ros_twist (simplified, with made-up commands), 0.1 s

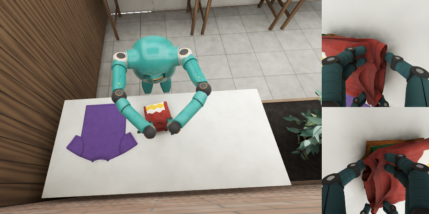R 557 -43 868, -39 -5 -92, -91 -12 39, 34, tips 0 -26 145, 12 25 147, -12 24 146. L 542 96 868, -37 -6 -93, 92 12 -37, 33, tips 0 26 146, 12 -24 147, -12 -24 147. Base. Camera 917 51 1963, -43 -1 -90, 5 100 -4

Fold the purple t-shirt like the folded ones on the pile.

right_twist: {linear: {x: 0.027, y: 0.001, z: 0.009}, angular: {x: -0.02, y: -0.21, z: 0.00}}
right_gripper: {position: 0.034}
right_thumb: {thumb_x: 0.000, thumb_y: 0.000, thumb_z: 0.000}
right_index: {index_x: 0.000, index_y: 0.000, index_z: 0.000}
right_middle: {middle_x: 0.000, middle_y: 0.000, middle_z: 0.000}
left_twist: {linear: {x: 0.025, y: 0.005, z: 0.004}, angular: {x: 0.03, y: -0.13, z: 0.00}}
left_gripper: {position: 0.033}
left_thumb: {thumb_x: 0.000, thumb_y: 0.000, thumb_z: 0.000}
left_index: {index_x: 0.000, index_y: 0.000, index_z: 0.000}
left_middle: {middle_x: 0.000, middle_y: 0.000, middle_z: 0.000}
cmd_vel: {linear: {x: 0.000, y: 0.000}, angular: {z: 0.00}}
